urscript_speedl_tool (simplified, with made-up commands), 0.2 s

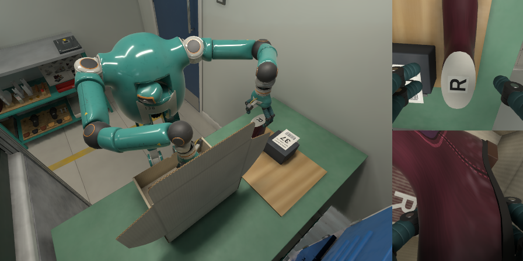R -17 642 334, 17 98 -8, 88 -19 -43, 60, tips 0 -41 146, 12 39 146, -12 32 146. L 259 611 611, 8 100 4, -61 1 79, 84, tips 0 51 145, 12 -51 146, -12 -50 146. Base. Camera 808, -2 75 66, 100 3 0

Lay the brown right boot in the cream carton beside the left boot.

right: speedl(in_tool([-0.025, 0.002, 0.126, -0.35, 0.46, 0.03]), a=5)
right: rq_move(177)
right: set_thumb([0.000, 0.036, -0.012])
right: set_index([0.000, -0.038, -0.010])
right: set_middle([0.000, -0.043, -0.010])
left: speedl(in_tool([0.007, 0.002, 0.077, 0.00, 0.00, 0.00]), a=5)
left: rq_move(84)
left: set_thumb([0.000, 0.000, 0.000])
left: set_index([0.000, 0.000, 0.000])
left: set_middle([0.000, 0.000, 0.000])
set_base([0.000, 0.000, 0.00])
